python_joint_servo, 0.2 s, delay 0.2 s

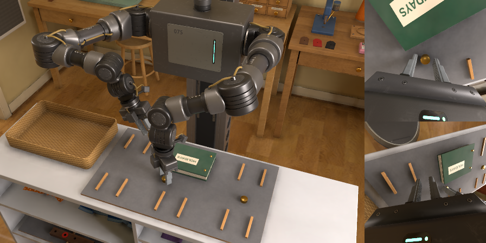R joints 93 33 -96 132 -61 -4 9, 393 -89 97, -1 41 -91, 2 91 41, 20. L joints 97 2 -112 87 -68 8 135, 518 31 29, 0 0 -100, 66 75 0, 40. Torso joints 715. Base. Camera 1309 403 1053, -70 -27 -66, -35 94 -1
right.servo_j([1.630, 0.574, -1.670, 2.299, -1.064, -0.061, 0.153])
right.gripper.move(0.020)
left.servo_j([1.694, 0.028, -1.962, 1.520, -1.188, 0.142, 2.351])
left.gripper.move(0.040)
torso.move(0.715)
base.move(0.000, 0.000, 0.000)

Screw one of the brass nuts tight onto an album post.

left.servo_j([1.685, 0.027, -1.966, 1.514, -1.183, 0.134, 2.346])
